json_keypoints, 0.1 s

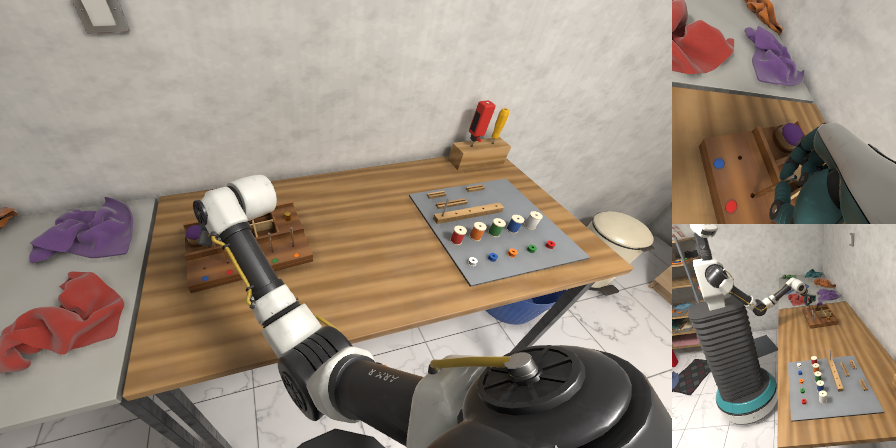R 627 -151 892, 8 0 -100, 92 39 8, 0, tips 18 37 106, 19 53 108, 7 44 65, -10 42 58, -22 41 52. Base. Head -37 43. Camera 76 -53 1453, 56 -44 -70, -60 -80 2
{"arm": {"points": [616.7, -150.9, 1011.8, 617.6, -154.8, 891.5, 635.9, -146.9, 893.0], "thumb": [17.8, 36.8, 106.1], "index": [18.9, 53.3, 107.8], "middle": [6.7, 44.1, 64.8], "ring": [-10.3, 42.4, 57.7], "little": [-21.6, 41.2, 52.4]}, "base": [0.0, 0.0, 0.000], "head": [-0.643, 0.743]}

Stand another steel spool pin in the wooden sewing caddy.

{"arm": {"points": [616.1, -150.5, 1009.7, 617.4, -154.3, 889.3, 635.7, -146.5, 890.9], "thumb": [18.5, 40.7, 104.6], "index": [19.4, 49.3, 105.2], "middle": [6.7, 44.1, 65.2], "ring": [-10.7, 41.9, 57.3], "little": [-21.2, 41.2, 52.3]}, "base": [0.0, -0.1, 0.000], "head": [-0.641, 0.743]}
